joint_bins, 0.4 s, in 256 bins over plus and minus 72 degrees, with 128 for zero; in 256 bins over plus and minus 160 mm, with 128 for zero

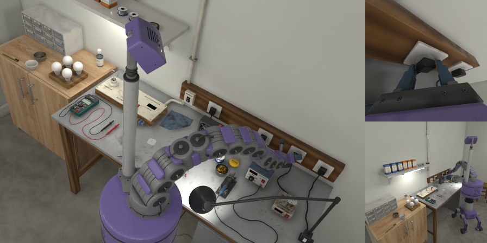R joints -17 23 10 18 -24 -10 138, 846 125 128, 88 23 -41, 47 -54 70, 52. Torso joints 104. Base. Camera -213 -733 1474, 29 64 -71, 95 -28 13

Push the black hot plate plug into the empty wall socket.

128 128 128 127 128 129 129 54 128 128 128 128
